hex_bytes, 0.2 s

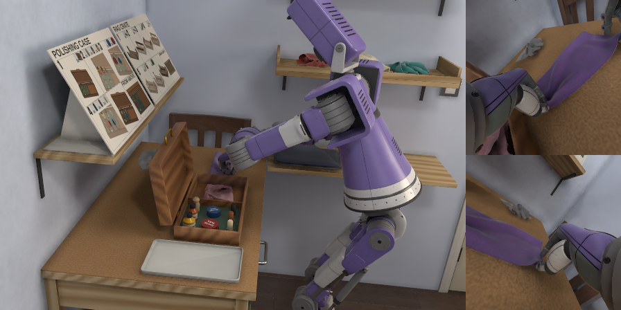R 64 801 1888, -40 90 15, -85 -43 31, 6, tips 15 31 125, 16 62 126, 6 44 73, -10 40 65. L 23 809 1671, -1 100 0, 91 1 -41, 0, tips 15 -40 123, 16 -55 124, 6 -45 64, -10 -42 57. Base. Camera 826, 2 39 92, 100 -5 0

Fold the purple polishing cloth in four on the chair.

8037FF7C983E7FE800E197FF7E37FD7F781C7FE7FC80581380080080080881B802800800800F617FA8968207ED779820801817845801815851800800800
